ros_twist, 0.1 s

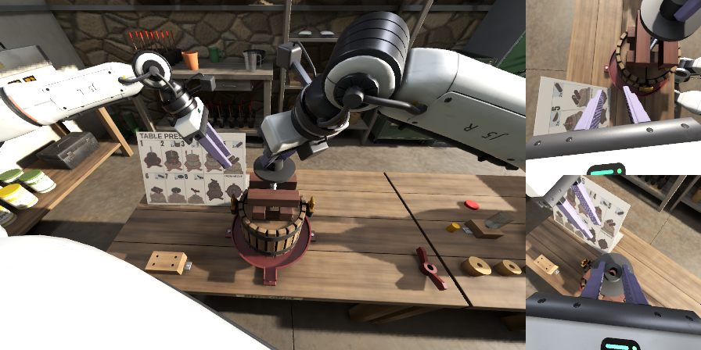R 442 142 362, 35 44 -82, 78 -62 0, 36. L 469 304 288, 23 -34 -91, -83 -56 0, 43. Base. Camera 145 34 616, 65 30 -70, 42 -91 0

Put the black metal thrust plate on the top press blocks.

right_twist: {linear: {x: -0.004, y: -0.007, z: -0.049}, angular: {x: 0.00, y: 0.00, z: 0.00}}
right_gripper: {position: 0.026}
left_twist: {linear: {x: 0.000, y: 0.000, z: 0.000}, angular: {x: 0.00, y: 0.00, z: 0.00}}
left_gripper: {position: 0.043}
cmd_vel: {linear: {x: 0.000, y: 0.000}, angular: {z: 0.00}}
